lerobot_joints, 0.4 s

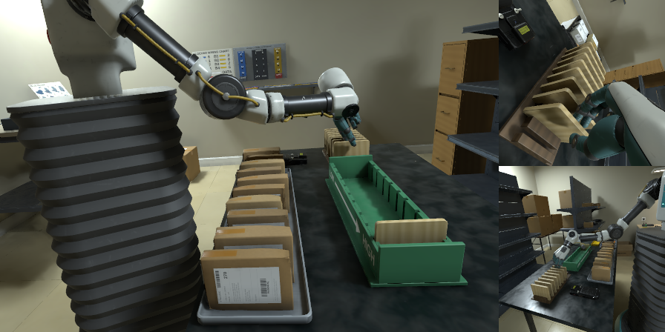R joints 37 10 51 -136 56 90, 650 -157 842, 40 -14 -91, 43 90 5, 14, tips 15 32 125, 24 61 125, 7 61 125, -10 40 66, -22 39 60. Torso joints 381. Base. Camera 39 -931 1093, 32 90 -31, 93 -36 -9
{"j1.pos": 37.2, "j2.pos": 10.1, "j3.pos": 51.2, "j4.pos": -135.9, "j5.pos": 56.2, "j6.pos": 89.5, "grip.pos": 15, "thumb_x.pos": 14.8, "thumb_y.pos": 31.8, "thumb_z.pos": 124.7, "index_x.pos": 23.6, "index_y.pos": 61.2, "index_z.pos": 125.5, "middle_x.pos": 6.6, "middle_y.pos": 61.4, "middle_z.pos": 125.5, "ring_x.pos": -10.2, "ring_y.pos": 40.0, "ring_z.pos": 65.9, "little_x.pos": -21.7, "little_y.pos": 38.6, "little_z.pos": 59.9, "t1.pos": 380.8, "forward.pos": 0.0, "left.pos": 0.0, "turn_left.pos": 0.0}

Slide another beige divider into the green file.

{"j1.pos": 37.3, "j2.pos": 9.8, "j3.pos": 50.2, "j4.pos": -135.9, "j5.pos": 55.4, "j6.pos": 88.9, "grip.pos": 0, "thumb_x.pos": 14.8, "thumb_y.pos": 36.9, "thumb_z.pos": 124.9, "index_x.pos": 23.7, "index_y.pos": 52.6, "index_z.pos": 125.6, "middle_x.pos": 6.0, "middle_y.pos": 52.7, "middle_z.pos": 125.6, "ring_x.pos": -10.3, "ring_y.pos": 40.8, "ring_z.pos": 65.2, "little_x.pos": -21.2, "little_y.pos": 39.1, "little_z.pos": 59.5, "t1.pos": 380.8, "forward.pos": 0.0, "left.pos": -0.1, "turn_left.pos": 0.0}
